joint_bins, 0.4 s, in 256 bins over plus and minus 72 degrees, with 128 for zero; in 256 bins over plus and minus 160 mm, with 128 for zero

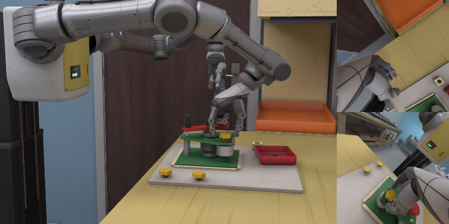R joints 100 24 -123 56 -34 94 19, 598 -66 113, -1 1 -100, -98 -21 1, 29, tips 13 20 134, 16 82 135, 7 47 80, -11 43 71. L joints 44 71 -30 124 93 -99 148, 548 290 188, 0 -71 -71, 0 -71 71, 30, tips 15 -27 135, 26 -74 136, 7 -74 135, -11 -43 71. Torso joints 744. Base. Camera 676 -1395 411, -18 97 -18, 98 18 0

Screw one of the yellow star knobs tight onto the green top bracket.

141 121 127 146 88 122 71 72 128 128 128 128 128 128 128 128 128 128 128 128 128 128 128 128 128 128 128 75 128 128 128 128 128 128 128 128 128 128 128 128 128 128 128 128
